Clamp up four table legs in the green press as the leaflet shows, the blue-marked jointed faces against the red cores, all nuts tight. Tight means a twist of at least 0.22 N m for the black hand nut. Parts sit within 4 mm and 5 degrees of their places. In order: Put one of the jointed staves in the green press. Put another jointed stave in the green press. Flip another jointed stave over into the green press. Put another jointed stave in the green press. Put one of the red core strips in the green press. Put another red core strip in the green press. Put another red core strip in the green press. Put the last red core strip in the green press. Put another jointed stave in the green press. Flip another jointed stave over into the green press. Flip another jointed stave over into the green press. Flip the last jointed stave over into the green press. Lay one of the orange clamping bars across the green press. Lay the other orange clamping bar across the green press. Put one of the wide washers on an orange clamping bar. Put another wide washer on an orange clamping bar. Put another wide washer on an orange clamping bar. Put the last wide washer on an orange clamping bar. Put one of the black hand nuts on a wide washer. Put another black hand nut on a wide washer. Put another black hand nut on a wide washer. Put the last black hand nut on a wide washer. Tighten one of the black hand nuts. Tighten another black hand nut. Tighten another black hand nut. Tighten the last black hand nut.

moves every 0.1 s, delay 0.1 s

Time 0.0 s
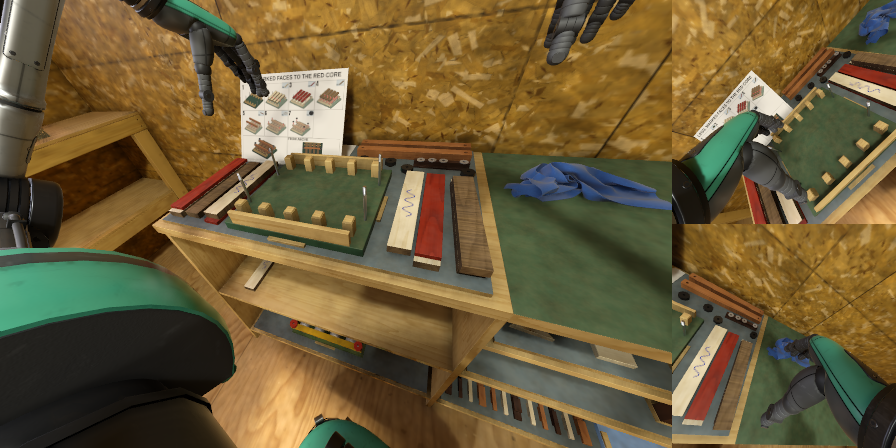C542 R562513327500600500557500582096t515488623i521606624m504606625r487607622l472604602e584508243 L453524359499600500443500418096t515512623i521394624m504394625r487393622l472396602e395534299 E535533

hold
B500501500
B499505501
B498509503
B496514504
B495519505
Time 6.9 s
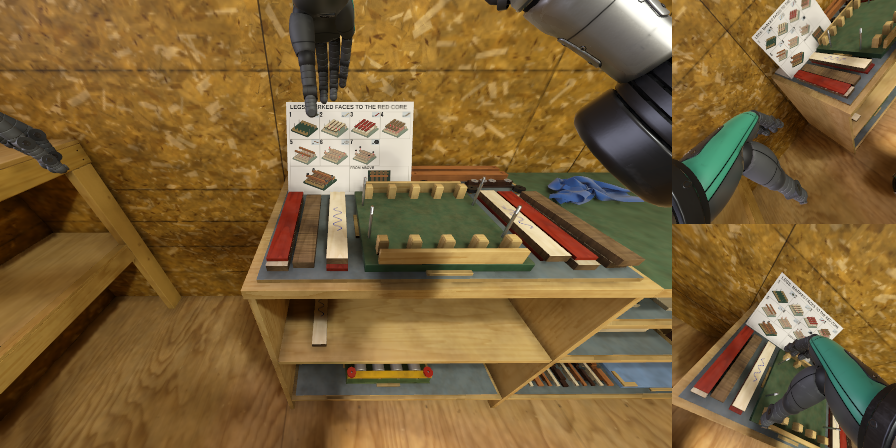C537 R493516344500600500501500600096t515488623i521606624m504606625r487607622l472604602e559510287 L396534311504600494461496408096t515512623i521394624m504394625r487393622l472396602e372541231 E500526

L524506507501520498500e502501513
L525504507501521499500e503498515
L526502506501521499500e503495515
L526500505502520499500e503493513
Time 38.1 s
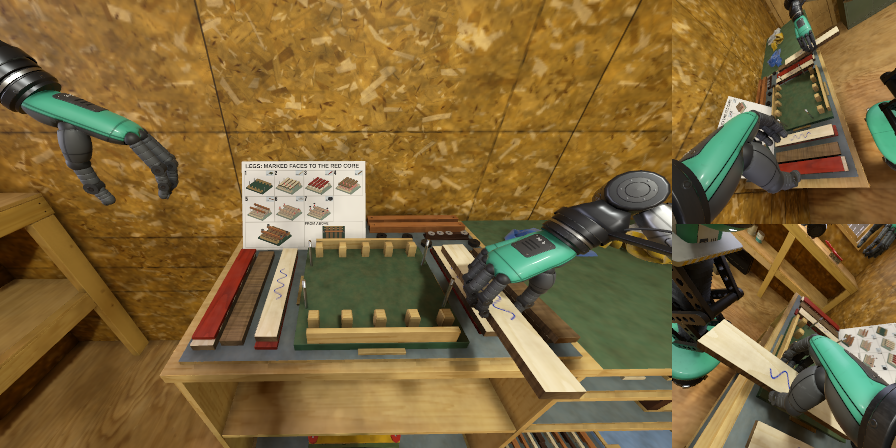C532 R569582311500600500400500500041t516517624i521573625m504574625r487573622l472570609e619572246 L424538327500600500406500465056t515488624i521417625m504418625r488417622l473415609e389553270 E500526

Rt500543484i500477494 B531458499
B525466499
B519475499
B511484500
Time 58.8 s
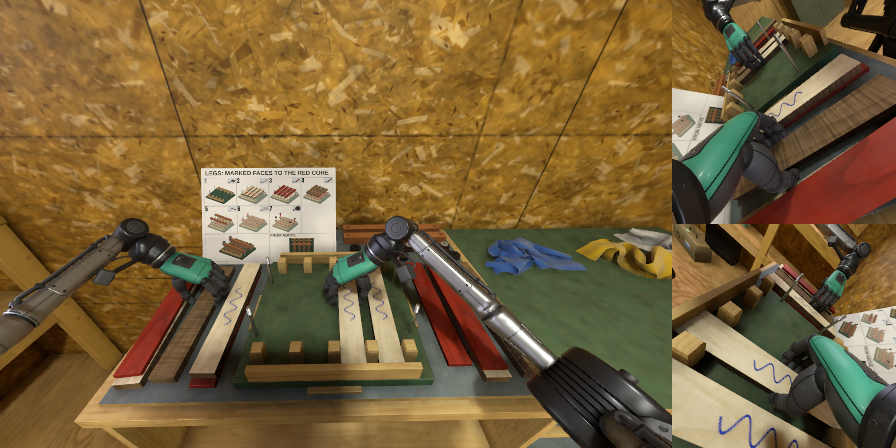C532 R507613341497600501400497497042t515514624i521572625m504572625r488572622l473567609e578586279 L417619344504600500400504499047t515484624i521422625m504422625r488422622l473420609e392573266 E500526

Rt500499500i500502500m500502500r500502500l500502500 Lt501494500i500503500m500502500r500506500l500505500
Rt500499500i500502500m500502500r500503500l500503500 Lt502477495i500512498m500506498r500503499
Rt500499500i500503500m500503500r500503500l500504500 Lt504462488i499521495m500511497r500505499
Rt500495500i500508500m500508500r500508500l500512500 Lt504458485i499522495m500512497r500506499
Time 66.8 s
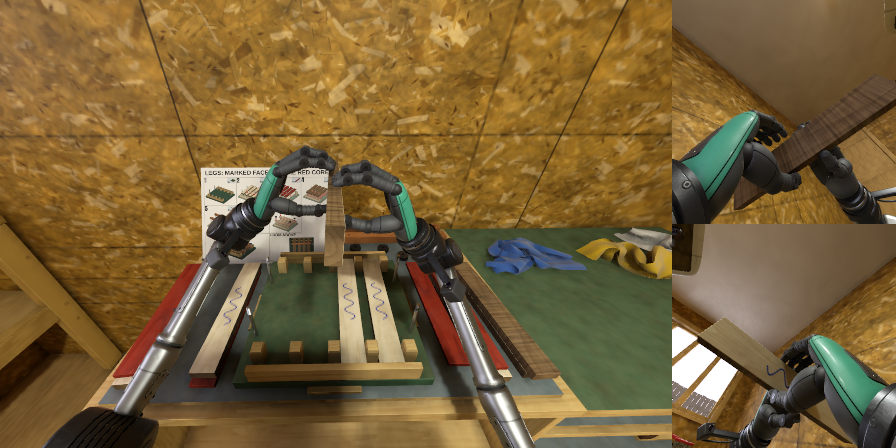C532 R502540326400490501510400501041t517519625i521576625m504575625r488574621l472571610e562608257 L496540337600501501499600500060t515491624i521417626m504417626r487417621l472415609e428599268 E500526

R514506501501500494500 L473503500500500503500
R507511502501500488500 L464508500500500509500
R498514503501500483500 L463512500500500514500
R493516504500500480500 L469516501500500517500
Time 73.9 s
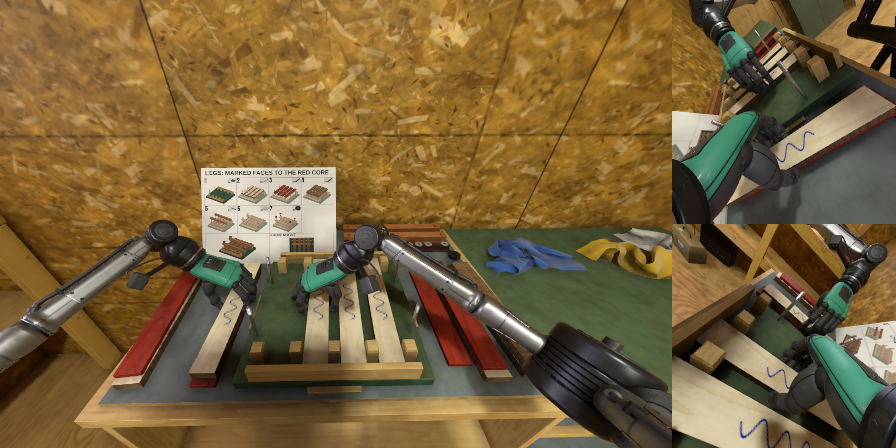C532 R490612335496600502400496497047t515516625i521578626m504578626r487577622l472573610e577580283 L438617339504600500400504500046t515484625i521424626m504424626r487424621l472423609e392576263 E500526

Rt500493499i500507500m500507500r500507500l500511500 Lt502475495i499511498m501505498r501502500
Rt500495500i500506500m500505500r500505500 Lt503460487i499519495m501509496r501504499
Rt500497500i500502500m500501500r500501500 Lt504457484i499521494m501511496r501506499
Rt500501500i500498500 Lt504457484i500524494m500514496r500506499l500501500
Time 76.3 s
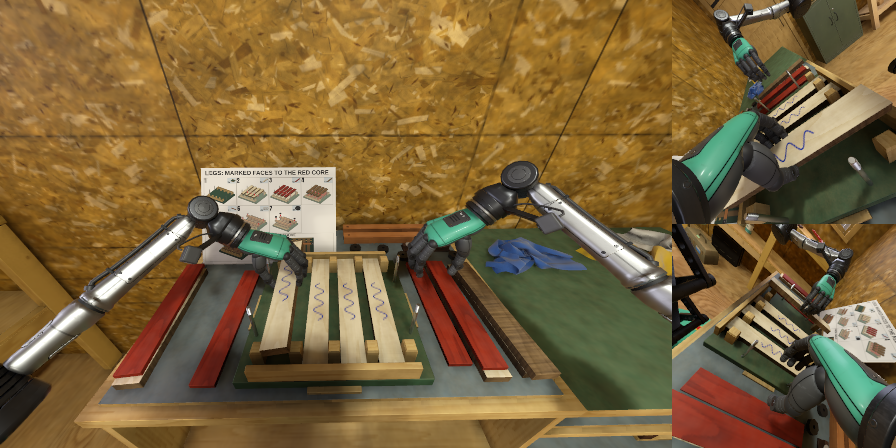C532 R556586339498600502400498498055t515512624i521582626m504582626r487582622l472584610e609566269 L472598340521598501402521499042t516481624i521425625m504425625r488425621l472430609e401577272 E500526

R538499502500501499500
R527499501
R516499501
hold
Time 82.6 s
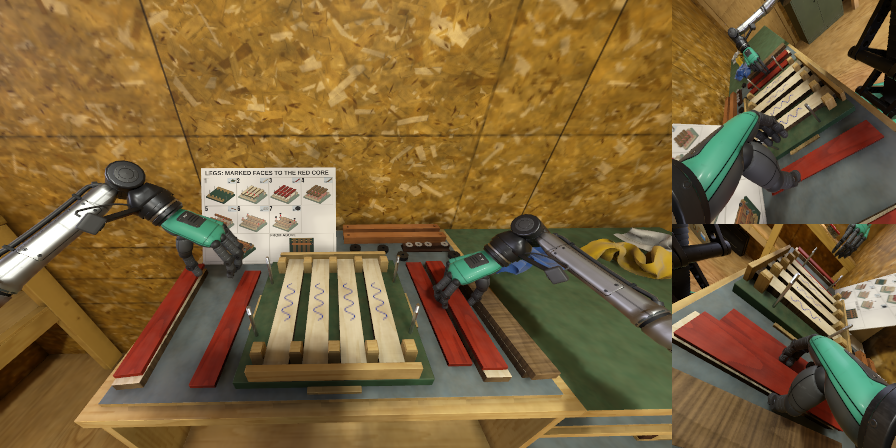C532 R575615343500600501400500499052t515513624i524580625m506581625r490540566l479539560e610572264 L433587337501600500400501500055t515488625i521418626m504418625r487418622l472415609e389566266 E500526

R500500500500501500500 L474499498
L486499499
L495499499
L499500500
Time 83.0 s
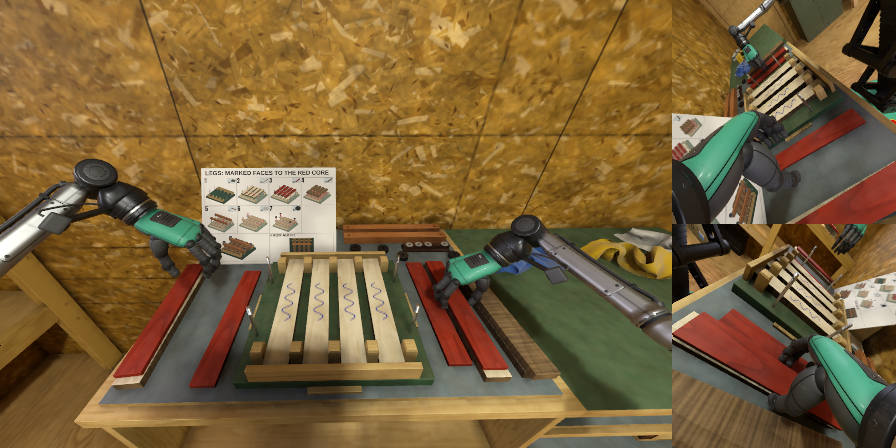C532 R575615343500600501400500500052t515513624i524580625m506581625r490540566l479539560e610572264 L424586336500600500400500499055t515488625i521418626m504418625r487418622l472415609e386564263 E500526

L500500500
hold
Li500499500
Lt500506501i500493501m500496501r500506499l501502500
Lt500514501i501484501m501488501r501526488l503518498
Lt500520499i502483500m502481501r502537468l506539484
Lt500517497i502486497m502481499r502532455l506541462
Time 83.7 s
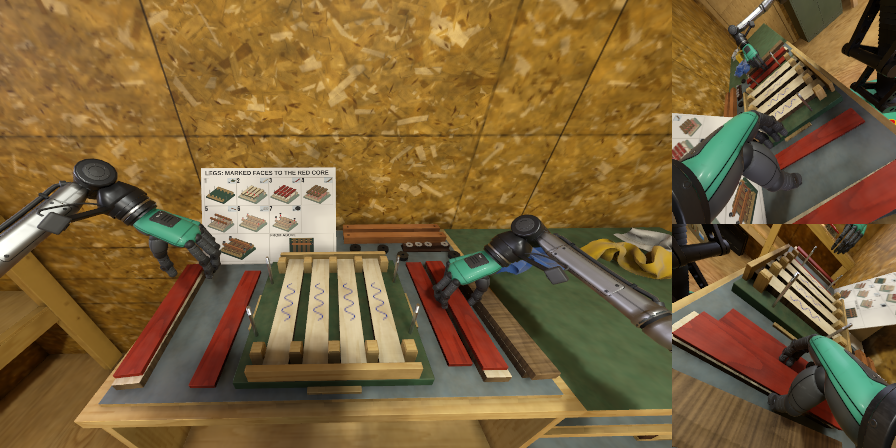C532 R575615343500600501400500500052t515513624i524580625m506581625r490540566l479539560e610572264 L424586336500600500400500499070t515495626i522409627m504413626r488429618l473422609e386564263 E500526

Li501492498r502514461l503524458
Lt500504499l500504471
Ll500499487
Lr500500498
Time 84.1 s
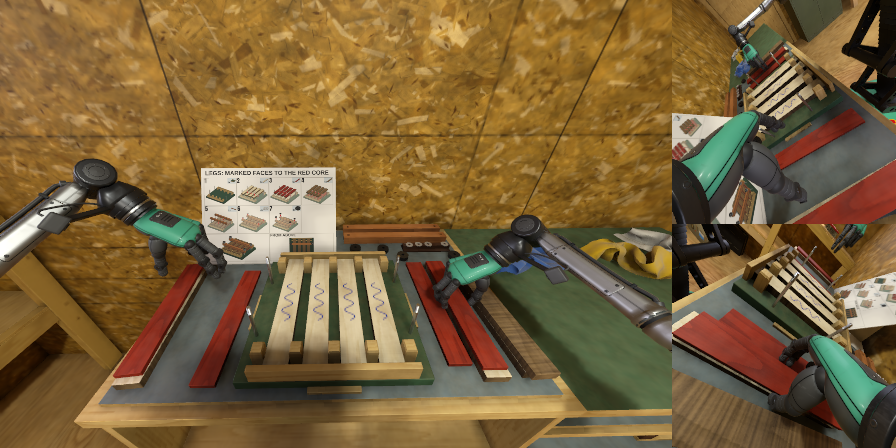C532 R575615343500600501400500500052t515513624i524580625m506581625r490540566l479539560e610572264 L424586336500600500400500499096t515512623i523396625m506394625r490460569l478462565e386564263 E500526

Lr500500498l501500498
Rt500505500i500495500m500495500 Lt500490501i500506501m500506500
Lt500489501i500512501m500511500
Rt500505500i500495500m500495500 Lt500489501m500512500
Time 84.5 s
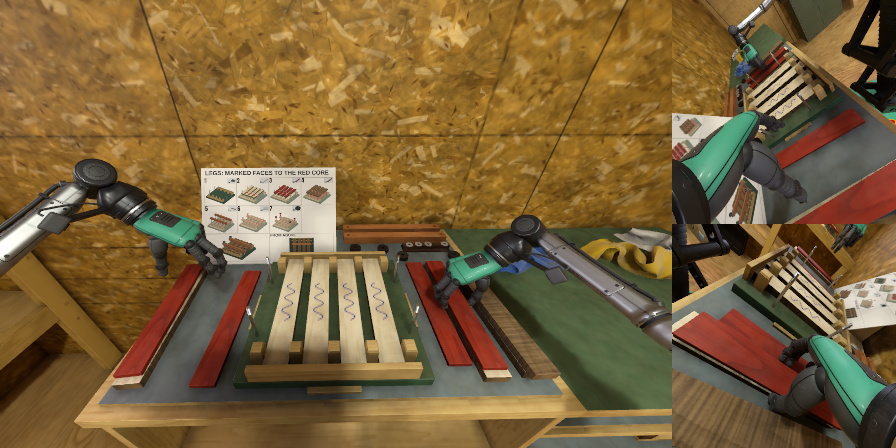C532 R575615343500600501400500500050t515514624i524579625m506579625r490540566l479539560e610572264 L424586336500600500400500499096t515509624i523398625m506395625r490460566l479461560e386564263 E500526

Rt500501500i500499500m500499500 Lt500489500i500506498m500512500
Rt501516497i499492499m500493498r500500498l500500498 Lt500488500i500507499m500512500
Rt503533491i499485497m499485495r500500497 Lt500494500i500504500m500506500
Rt504543485i498479495m499479493r500500497l501500497 Lt500489500i500506501m500506500r500500499l500500499
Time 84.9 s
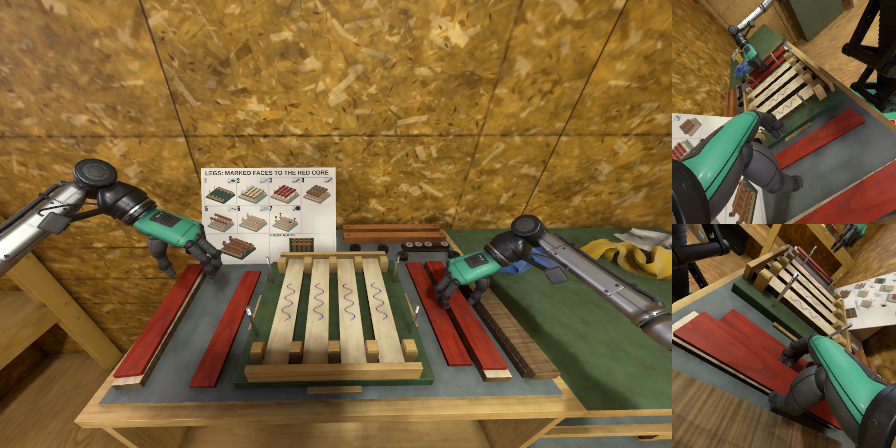C532 R575615343500600501400500500044t515517624i523576625m506576625r490540566l479539559e610572264 L424586336500600500400500499068t515493624i523410625m506412625r490460566l479461560e386564263 E500526

Ri498479494r500500497 Lt500499500i500502500m500502500r500499500l500500499
Rt504542484i498476494m499478492r500500497l501501497 Lt500499500i500503500m500503500l500500501
Ri498477494r500500497 Li501503500r500500501l500500501
R500494500r500500497l500500498 L495500500500499500500t501486499i500505500m500507499r500500499l500500499
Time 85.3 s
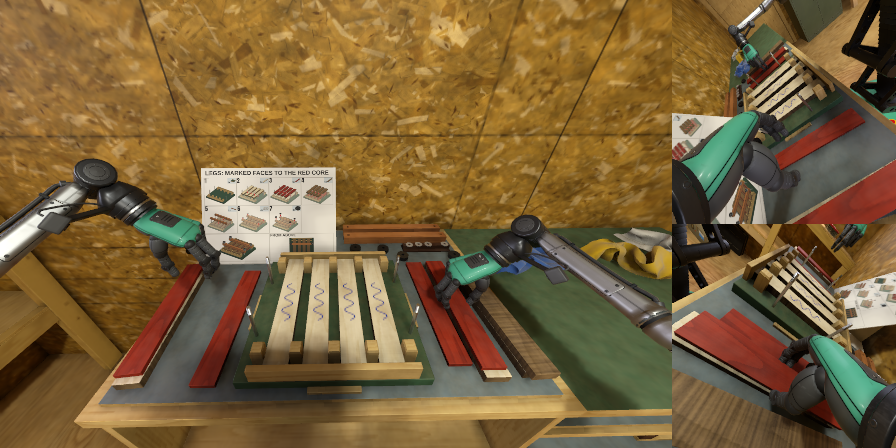C532 R575615343500600501400500500041t515519624i523575625m506575625r490540562l479540556e610572264 L424586336500600500400500499057t515488625i523415626m506417625r490459566l479461559e386564263 E500526

R501485500r500501497l500500498 L485501502500498500500t500501500i500501500m501500500r500501500l500500499
R501472500 L472503503500497500500t500504500
R500460499r500501498l500501498 L459505504500496500500r500500501l500500501
R495452500 L454512504500495500500m500499500e494494494
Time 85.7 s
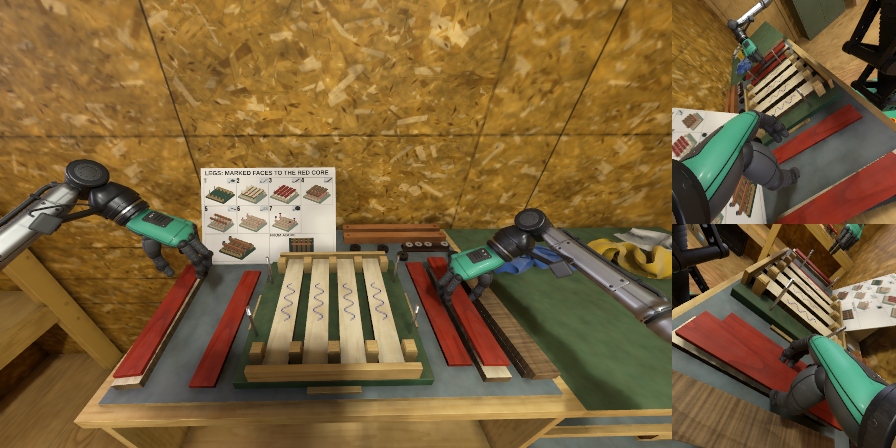C532 R576610343500600501400500500041t515519624i523575625m505575625r490541558l479540553e610570264 L418587337500600500400500496053t515486625i523418626m507419625r490460566l478461559e385564262 E500526

R488450500500500501500 L456523504500495500500e495497494
R476457500500500502500r499501499l500501499e497488510 L467533503
R464467499500500504500 L481540502500498501500
R455480499500499505500 L493537501
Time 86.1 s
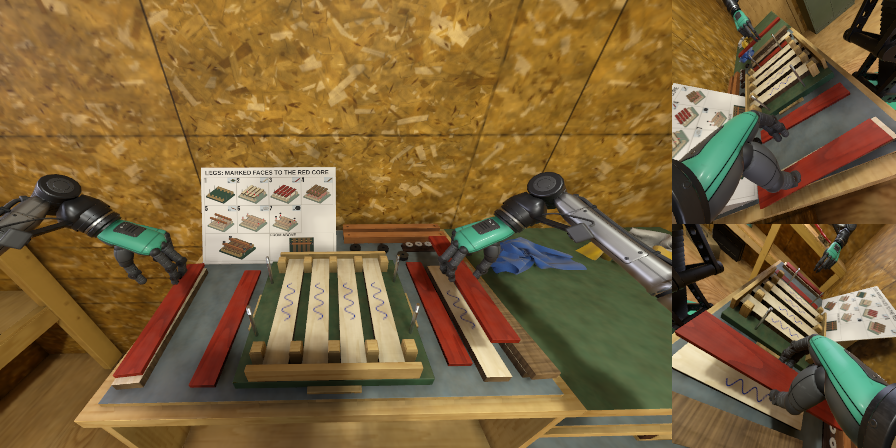C532 R571591343498600502400498500041t515519624i523575625m505575625r490541557l478541552e610565267 L401596338500600499400500490057t515489625i524418626m507418625r490460567l478461560e384563260 E500526

R450491498500499505500r500502499 L499527500
R448497498500500505500 L500514500501500500500
R448500499500500506500 L500506500
R449503499500500506500
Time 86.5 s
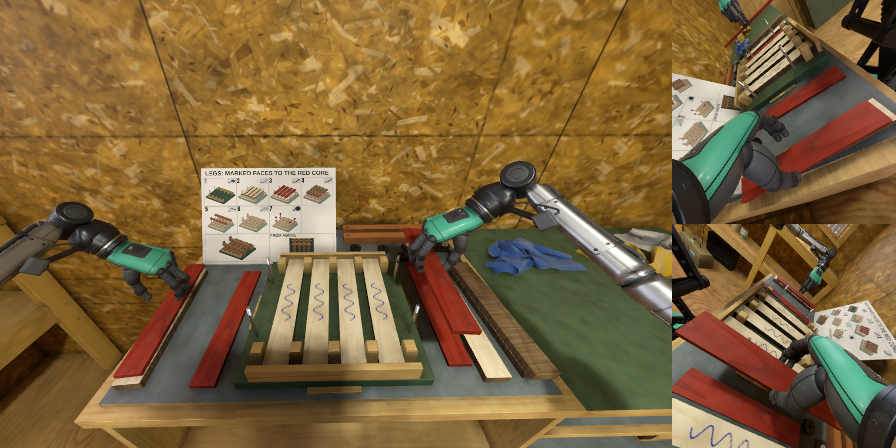C532 R551586342492600502400492500041t515519624i523575625m505575625r490543556l478542551e605567272 L399608339500600500401500490057t515489625i523418626m507418625r490460567l478461560e384566259 E500526

R449506498501500506500
R457515498501500505500e488511505
R471526499
R485528499500500502500
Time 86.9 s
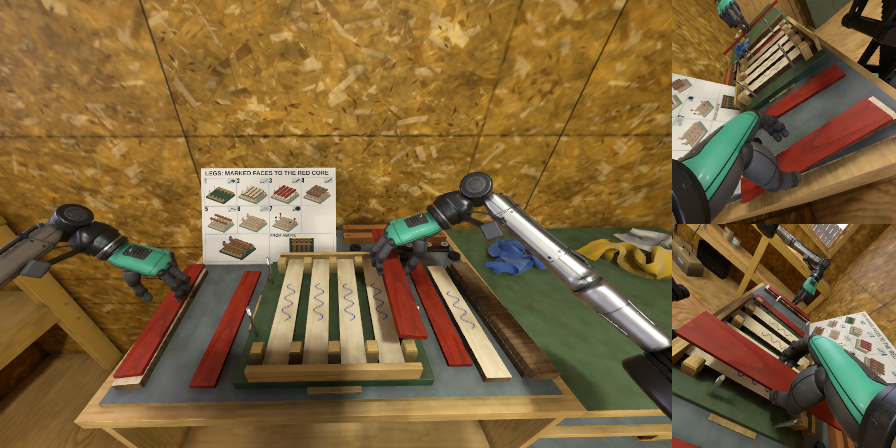C532 R530589342484599502401484499041t515519624i523575625m505575625r490543556l478542551e599572275 L399608339500600500401500490057t515489625i523418626m507418625r490460567l478461560e384566258 E500526

R494522499
R499513500
hold
hold
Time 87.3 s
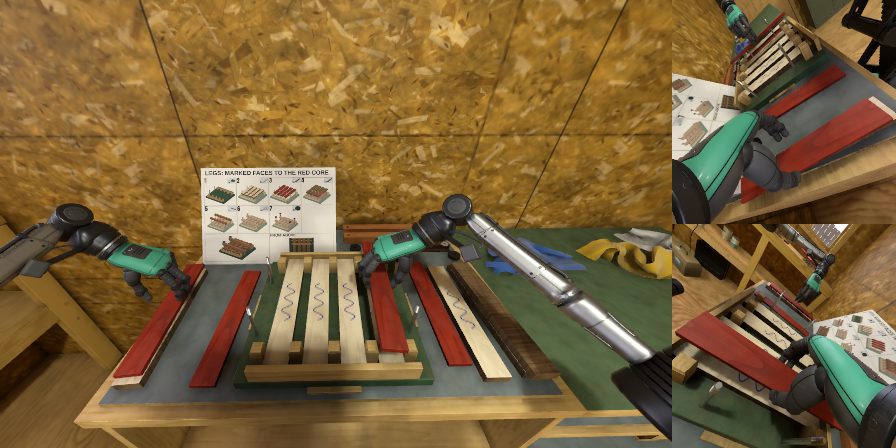C532 R526598342483598502402483499041t515519624i523575625m505575625r490543556l478542551e597576274 L399608339500600500401500490057t515489625i523418626m507418625r490460567l478461560e384566258 E500526

hold
hold
Rt503542484m500478493
hold
hold
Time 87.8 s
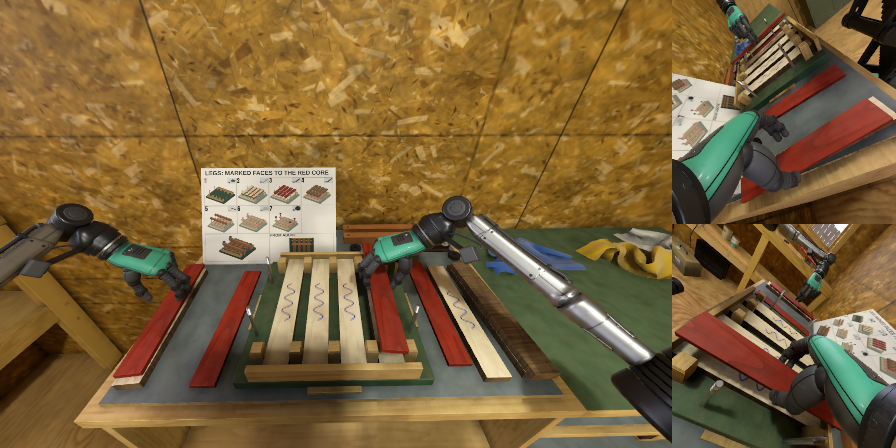C532 R526598342483598502402483499041t515519624i523575625m506575625r490543556l478542551e597576274 L399608339500600500401500490057t515489625i523418626m507418625r490460567l478461560e384566258 E500526

R500505500500499501500 L500509500
R500510500499499502500 L501518499
R500512500 L501522499
R501510500 L500517499500499500500
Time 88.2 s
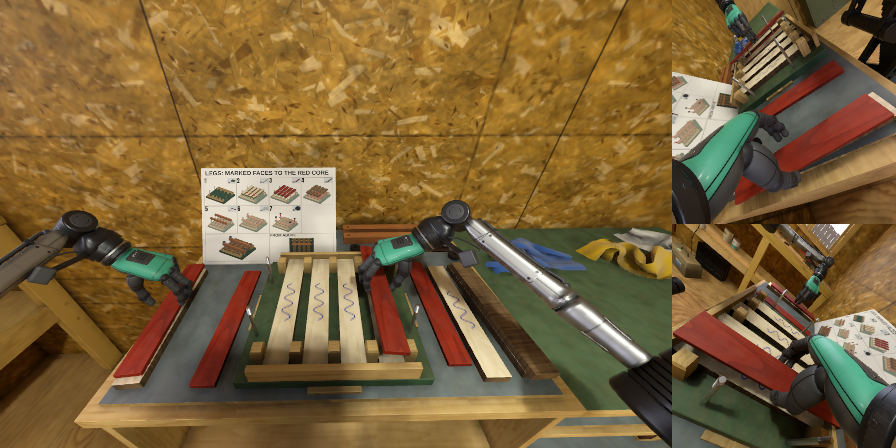C532 R526601342481598501402481498041t514519624i523575625m506575625r490543556l478542551e597577274 L399613338500600500401500489057t515489625i523418626m507418625r490460567l478461560e385567258 E500526

R503506500 L500510499
R505503500500500499500
R503502500502500493500
R499505499503500487500
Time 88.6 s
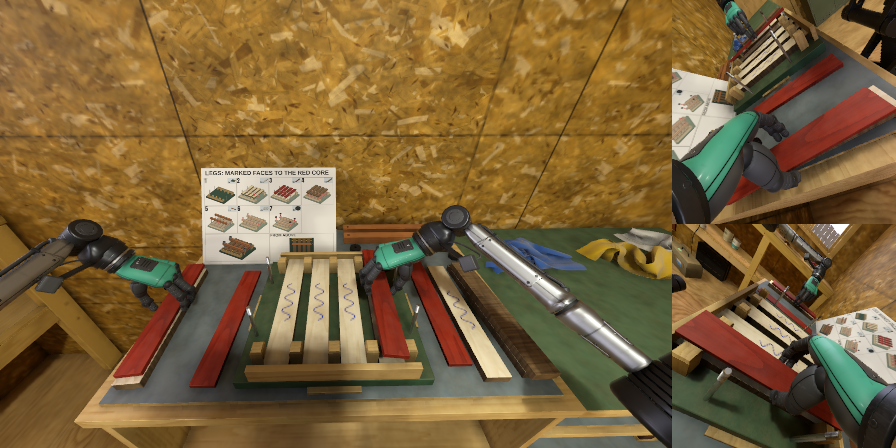C532 R527604342484599502401484498041t515519624i523576625m506576626r490543556l478542551e597577274 L399616338500600500401500489057t515489625i523418626m507418625r490460567l478461560e385569258 E500526

R498507497503500487500
R498508496503500490500
R499507497
R500507498499500498500
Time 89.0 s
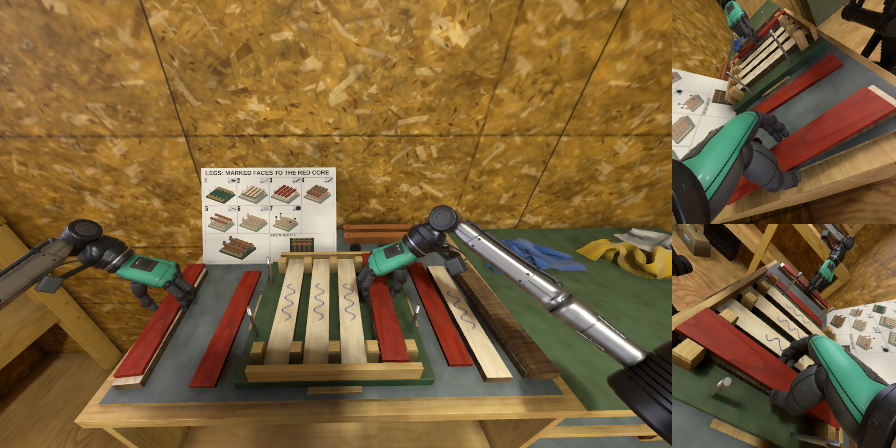C532 R526606341498600506400498498041t515519624i523576625m506576626r490543556l478542551e597576275 L399616338500600500401500489057t515489625i523418626m507418625r490460567l478461560e385569257 E500526

R500507500497500500500
R500506501496500500500
R500503500497499500500
hold
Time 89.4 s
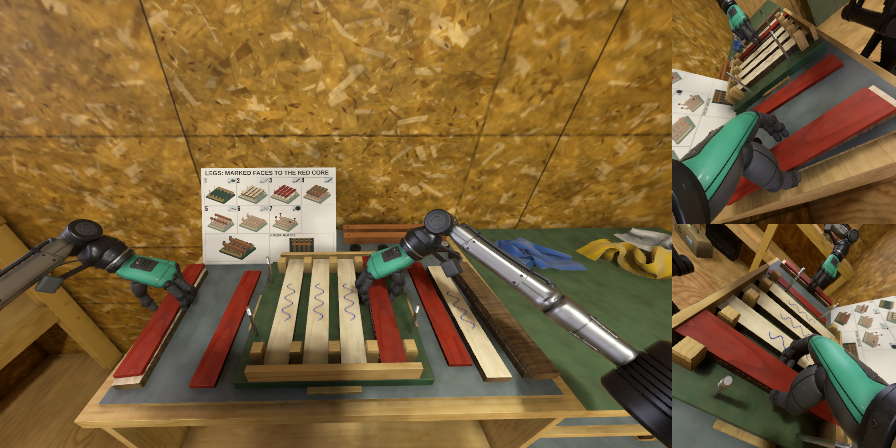C532 R526609341498600501400498499041t515519624i523576625m506576626r490543556l478542551e596577275 L399616338500600500401500489057t515489625i523418626m507418625r490460567l478461560e385569258 E500526

hold
Rt502533490i499482496m500483494 Lt500497500i500502500m500503500
Rt500512498i500494499m500494498 Lt500495500i500504500m500505500
Rt500499500i500501500m500501500 Lt500495500i500504500m500505500
Rt500499500i500501500m500501500 Lt500496500i500505500m500505500
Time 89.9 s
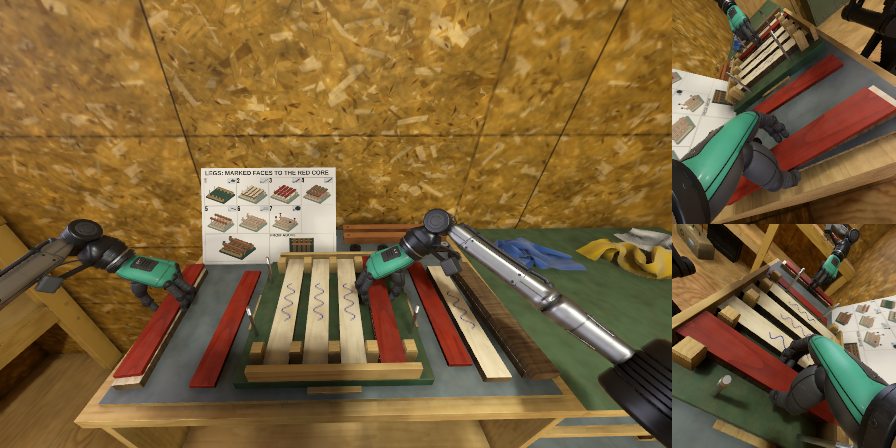C532 R526609341498600501400498498042t515518624i523576625m506576625r490543556l478542551e595577276 L399616338500600500401500489052t515487625i523419626m507420625r490460567l478461560e385569258 E500526

Rt500499500i500502500m500501500 Lt500496500i500505500m500505500
Rt500499500i500502500m500502500 Lt500501500i500506500m500505500
R500500500t500494500i500505500m500505500r500499501l500499501 Lt500494499i500504499m500504499r500500499
Rt500493500i500506500m500506500r500500503l500500503 Lt502476495i499511498m499511497r500500497l501500498
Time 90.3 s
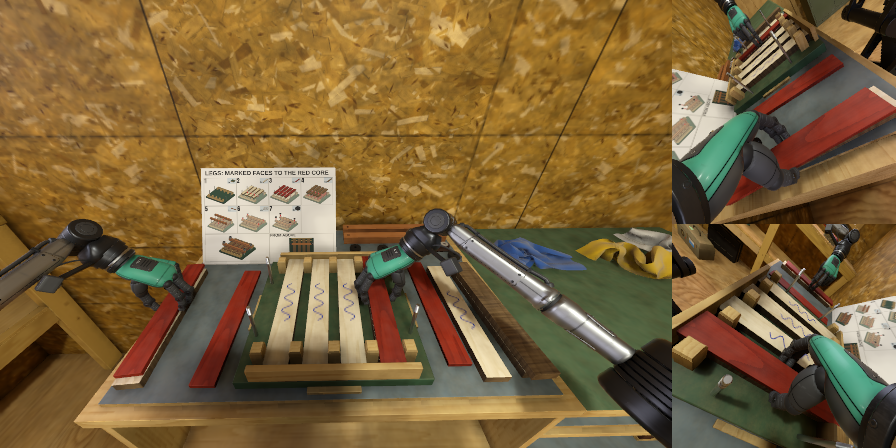C532 R526609341498600501400498498048t515516624i523579625m506579626r490543556l478542551e595577276 L399616338500600500401500489046t515485625i524425626m507424626r490460567l478461560e385569258 E500526

Rt500496500i500503500m500503500r500499504l500499504 Lt503460487i498518495m499517494
Ri500499500m500499500r500498507l501497504 Lt504457484i498521494m499520492r500500497l501500497
R500498500t500501500l501498504 L499498500t504457484i498524493m499522492r500500497
R501490500r500500503l501499504 L500490500r500500497l501500497
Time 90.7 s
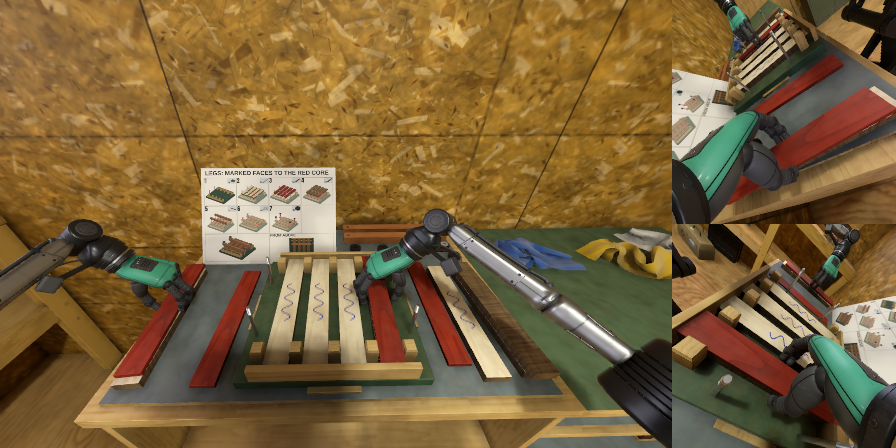C532 R526609341498600501400498498057t515511624i523583625m506582626r490541562l478539556e595577276 L399616338500600500401500489042t515481624i524425625m506425625r490460563l479461557e385569258 E500526

R501480500r500500502 L501479500r500500497
R502467500 L501464500r500500497l500500498
R506459501 L502454500r500500497l500500498
R518459503r500499501 L509450500
